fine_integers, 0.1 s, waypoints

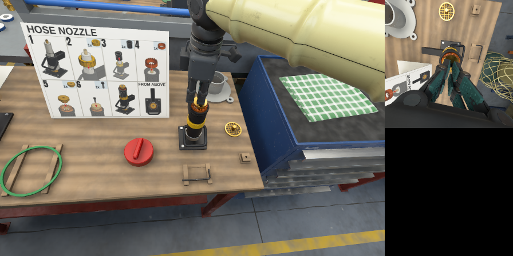R 722 -418 230, 0 -1 -100, -95 33 -1, 8. Camera 402 -285 599, 50 -22 -84, -24 -96 11
72169,-41765,22987,18237,-25570,116,770

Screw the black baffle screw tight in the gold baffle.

72555,-42324,22942,11620,-29156,255,0
